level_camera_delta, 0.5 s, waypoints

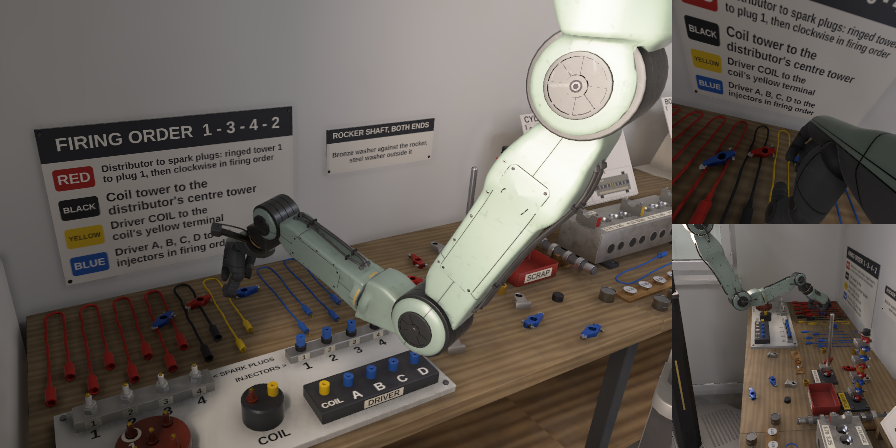R -224 618 1024, -34 94 -8, -24 0 97, 22, tips 22 28 129, 22 85 130, 8 52 89, -13 48 80. Base. Camera 1501, 1 41 91, 100 -2 0

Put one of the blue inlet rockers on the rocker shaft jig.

R501540499t500500501i500500499m500500500r500500500 B500500500
